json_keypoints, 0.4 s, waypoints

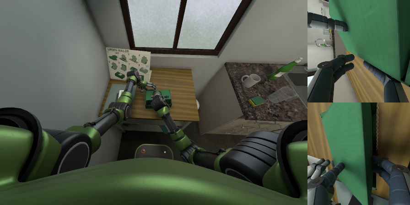R 531 -1 104, 34 3 -94, -94 -9 -34, 62, tips 0 -42 146, 12 37 147, -12 38 147. L 648 26 85, -3 -88 -47, 2 47 -88, 20, tips 0 19 144, 12 -18 145, -12 -18 145. Base. Camera 97 3 864, 47 2 -88, 4 -100 0
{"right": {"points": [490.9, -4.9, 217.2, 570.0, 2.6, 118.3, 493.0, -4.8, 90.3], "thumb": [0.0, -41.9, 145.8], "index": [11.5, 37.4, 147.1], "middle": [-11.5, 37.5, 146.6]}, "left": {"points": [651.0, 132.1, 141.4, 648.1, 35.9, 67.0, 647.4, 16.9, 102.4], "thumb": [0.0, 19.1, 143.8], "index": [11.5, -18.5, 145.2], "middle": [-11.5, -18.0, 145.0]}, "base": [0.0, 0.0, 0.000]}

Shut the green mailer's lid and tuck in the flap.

{"right": {"points": [519.8, -2.0, 219.5, 554.2, 1.4, 99.8, 487.7, -4.8, 99.1], "thumb": [0.0, -34.0, 144.7], "index": [11.5, 33.4, 146.1], "middle": [-11.5, 33.7, 146.6]}, "left": {"points": [652.2, 134.3, 143.1, 649.2, 39.5, 66.0, 648.5, 17.7, 106.7], "thumb": [0.0, 22.3, 145.5], "index": [11.5, -20.8, 147.2], "middle": [-11.5, -21.1, 147.1]}}
